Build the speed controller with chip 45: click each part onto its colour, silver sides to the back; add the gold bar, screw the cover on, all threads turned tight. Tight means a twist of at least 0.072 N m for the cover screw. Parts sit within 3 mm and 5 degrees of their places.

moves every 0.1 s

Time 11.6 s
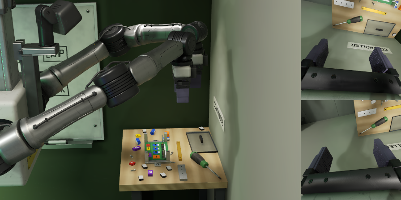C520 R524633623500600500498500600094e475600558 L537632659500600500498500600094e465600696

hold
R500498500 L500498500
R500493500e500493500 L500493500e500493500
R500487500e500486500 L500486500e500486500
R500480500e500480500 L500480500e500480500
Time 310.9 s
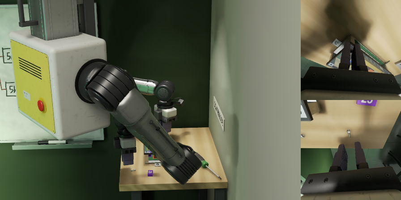C520 R475708652500600500522500402021e522676587 L512704714500600500547500412008e433645728

L500499500500553500500
L500499500500534500500
L500499500500514500500
hold
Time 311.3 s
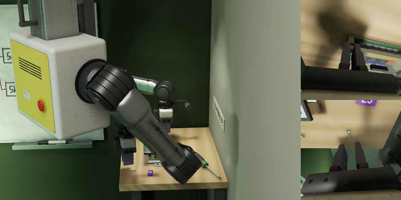C520 R475708652500600500522500402021e522676587 L512704714500600500508500400008e433642729

hold
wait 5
L500498500500494500510
L500498500500485500507
L500498500500468500500
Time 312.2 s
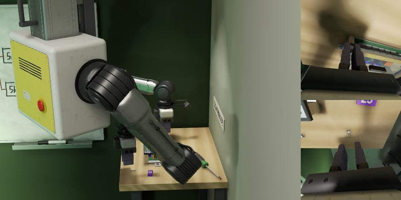C520 R475708652500600500522500402021e522676587 L512704714500600500517500401008e433643729

L500498500500453500500e498505498
L499500500500445500500
L499501500500444500500
L500501499500443500500
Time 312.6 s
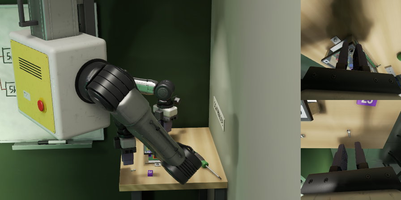C520 R475708652500600500522500402021e522676587 L512704715500600500578500438015e432646728

L500500499500443500500
L500500500500443500500
L500500500500444500500
L500500500500443500500
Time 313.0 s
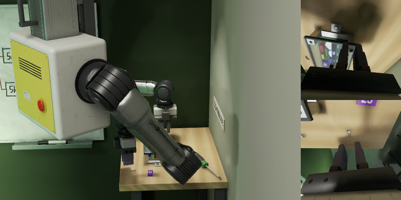C520 R475708652500600500522500402021e522676587 L512704714500600500599500513015e431651725

L500500500500443500500
L500500500500443500500
L500500500500444500500e500510493
L500500500500443500500
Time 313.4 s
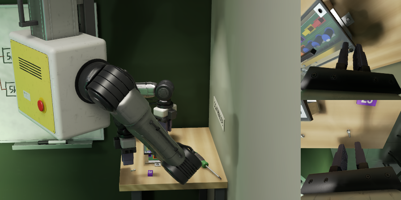C520 R475708652500600500522500402021e522676587 L512704714500600500558500581015e431656722

L500501500500443500500
L500501500500443500500
L500500500500444500500
L500500500500443500500
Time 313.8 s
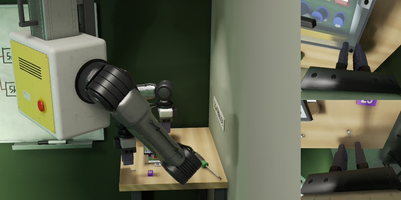C520 R475708652500600500522500402021e522676587 L512704714500600500481500598015e430662717

L500500500500443500500
L500500499500443500500
L500500500500444500500
L500500500500444500500
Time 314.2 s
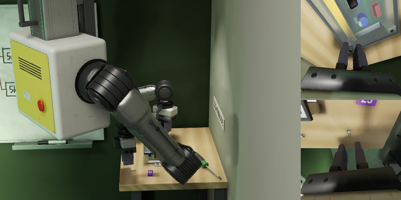C520 R475708652500600500522500402021e522676587 L512704714500600500416500554015e431668711

L500500500500443500500e503513483
L500500500500443500500
L500500500501444500500
L500501499500444500500
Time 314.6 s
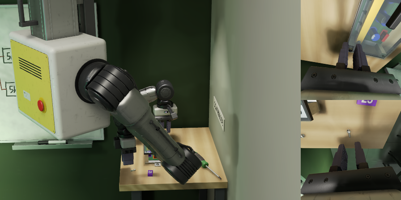C520 R475708652500600500522500402021e522676587 L512704715500600500403500476015e433673703

L500500499500443500500
L501500500500443500500e508511478
L501500500501444500500
L500500501500443500500
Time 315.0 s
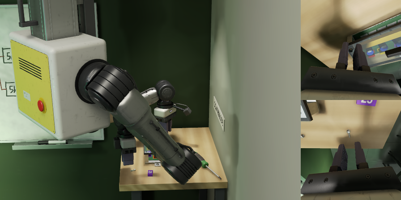C520 R475708652500600500522500402021e522676587 L512704714500600500451500413015e436678693

L500500500500448500485
hold
L500500500501501500500
L499500501501529500500e492495516
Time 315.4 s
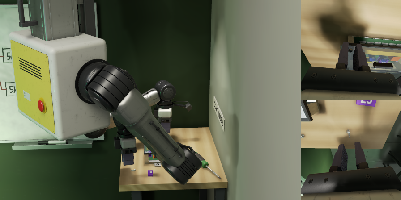C520 R475708652500600500522500402021e522676587 L512704714500600500491500400011e438680687

L499500501500547500500
L500500500500555500500
L500500500500557500500
L500500500500558501500e491487528
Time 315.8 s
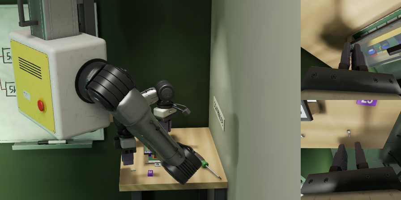C520 R475708652500600500522500402021e522676587 L512704714501600500428501431008e435677696

L500500500500558501500
L499500500500557501500
L500500500500557500500
L500500500500557500500
